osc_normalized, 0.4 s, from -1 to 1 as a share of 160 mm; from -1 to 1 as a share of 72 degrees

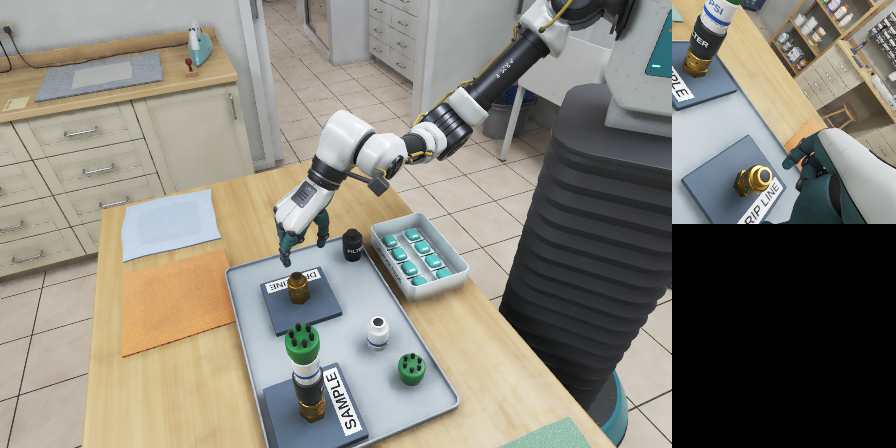R 522 -483 125, -4 -10 -99, 94 -35 0, 40, tips 15 9 124, 15 85 126, 6 43 74, -10 40 65, -21 39 59. Base. Camera 970 -123 656, -65 -42 -64, -51 86 -5

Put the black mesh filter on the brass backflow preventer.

[-0.209, 0.045, 0.041, -0.057, -0.004, 0.480, 0.17, 0.000, 0.000, 0.000, 0.000, 0.000, 0.000, 0.000, 0.000, 0.000, 0.000, 0.000, 0.000, 0.000, 0.000, 0.000, 0.000, 0.000, 0.000]
